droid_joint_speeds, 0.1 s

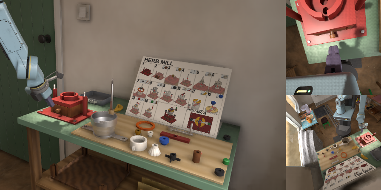R joints -65 43 -17 118 138 15 44, 399 425 76, 34 38 -86, 74 -68 0, 0. Torso joints 480. Base. Camera 482 -546 429, 29 91 -30, 96 -29 7

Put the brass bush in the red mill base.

[0.22, -0.32, 0.30, 0.01, -0.12, -0.39, 0.19, 1.00, -0.001, 0.000, 0.000, 0.00]
